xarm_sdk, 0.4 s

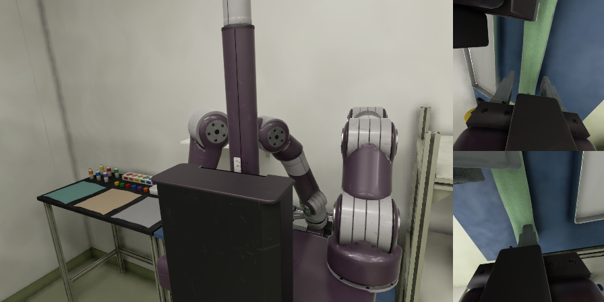R 459 -136 866, 1 0 -100, 100 -1 1, 0. L 431 -22 875, 47 0 -89, -89 0 -47, 56. Base. Camera -503 -240 1480, 82 51 -27, 51 -86 -6
right.set_servo_cartesian([458.8, -135.6, 866.3, 179.7, -0.2, 89.7])
right.set_gripper_position(0)
left.set_servo_cartesian([430.8, -21.5, 874.6, -152.3, -0.1, -90.1])
left.set_gripper_position(506)
base.move(0.0, 0.0, 0.0)

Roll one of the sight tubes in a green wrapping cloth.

right.set_servo_cartesian([458.6, -135.9, 864.5, 179.7, -0.1, 89.7])
left.set_servo_cartesian([430.5, -21.5, 870.3, -152.0, -0.2, -90.1])
base.move(0.0, -0.1, 0.0)
